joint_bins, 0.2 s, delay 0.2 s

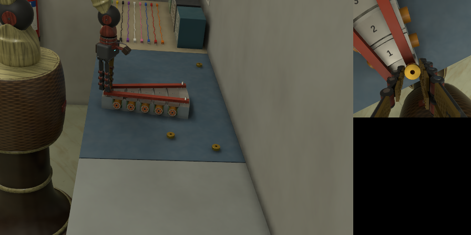R joints 3 -8 42 120 0 27 -163, 379 -17 105, -1 0 -100, -34 -94 0, 27. Torso joints 279. Base. Camera 641 -1599 935, 1 86 -51, 99 4 10

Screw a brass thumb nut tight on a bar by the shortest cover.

129 129 128 127 128 128 127 36 128 128 128 128
